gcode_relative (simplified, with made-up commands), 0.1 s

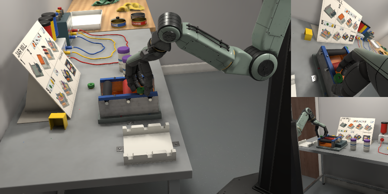R 446 -330 115, 0 0 -100, -2 -100 0, 39, tips 19 27 149, 27 85 150, 5 85 150, -16 85 145. Base. Camera 1210 492 646, -62 -65 -45, -70 71 -5

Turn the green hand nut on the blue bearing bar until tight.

G91 G1 X0.0 Y0.0 Z0.0 A0.0 B0.1 C7.9 S38.8
